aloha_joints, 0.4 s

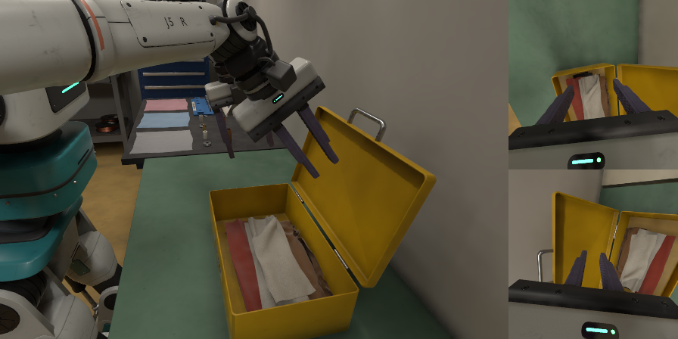R joints 121 53 -111 103 80 -65 -39, 606 -267 292, 62 2 -79, -79 -3 -62, 29. L joints 113 1 -104 74 102 -80 -18, 527 -41 231, 24 1 -97, 97 3 24, 88. Torso joints 362. Base. Camera 398 -687 511, 19 87 -46, 98 -20 3
[1.970, 0.024, -1.816, 1.295, 1.784, -1.392, -0.308, 0.69, 2.112, 0.921, -1.930, 1.789, 1.398, -1.129, -0.680, 0.23, 0.362, 0.000, 0.000, 0.000]

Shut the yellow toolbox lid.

[2.031, 0.217, -1.823, 1.531, 1.816, -1.390, -0.297, 0.75, 2.161, 0.835, -1.879, 1.728, 1.401, -1.156, -0.655, 0.23, 0.362, 0.000, 0.000, 0.000]
